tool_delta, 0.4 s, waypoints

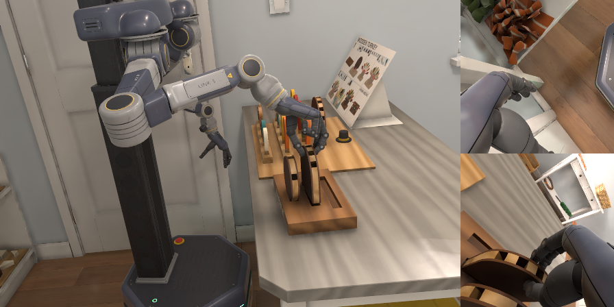R 149 399 902, 8 95 -30, 100 -6 6, 15, tips 15 30 124, 23 61 126, 7 61 125, -10 43 56, -22 42 51. L -154 748 1670, -42 91 6, -90 -42 12, 96, tips 15 12 123, 21 -106 124, 4 -106 125, -13 -107 122, -28 -104 102. Base. Camera 1310, -4 40 92, 99 11 0

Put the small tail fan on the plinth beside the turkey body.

R502500507500502500485t502519494i498489497m499490496r500499500l500500500 L500500500 B500500500
